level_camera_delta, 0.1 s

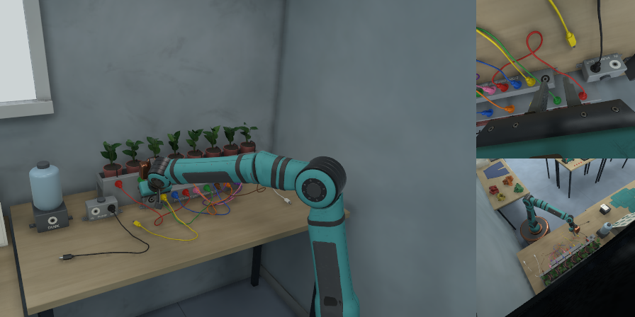R -293 797 1411, -33 77 55, -86 0 -51, 29. Camera 910, 2 40 92, 100 -5 0

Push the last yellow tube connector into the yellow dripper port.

R474505459500500500500
